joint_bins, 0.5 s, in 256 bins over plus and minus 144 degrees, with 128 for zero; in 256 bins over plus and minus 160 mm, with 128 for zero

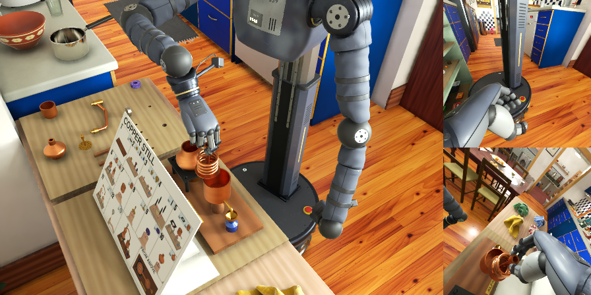R joints 79 9 -79 83 79 -61 -1, 517 136 1078, -1 -1 -100, 28 96 -1, 11, tips 15 32 124, 24 60 126, 6 57 125, -10 43 56, -22 42 51. L joints 9 26 -38 25 70 -80 -120, 113 367 584, -58 21 -79, 33 94 1, 37, tips 15 -21 124, 21 -72 126, 4 -73 125, -13 -73 121, -28 -75 109. Torso joints 798. Base. Camera 1017 637 1758, -53 -48 -70, -67 74 0

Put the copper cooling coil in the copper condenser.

127 126 127 127 126 129 130 0 128 128 128 128 128 128 128 128 128 128 128 128 128 128 128 128 128 128 128 128 128 128 99 128 128 128 128 128 128 128 128 128 128 128 128 128 128 128 128 128 128 128
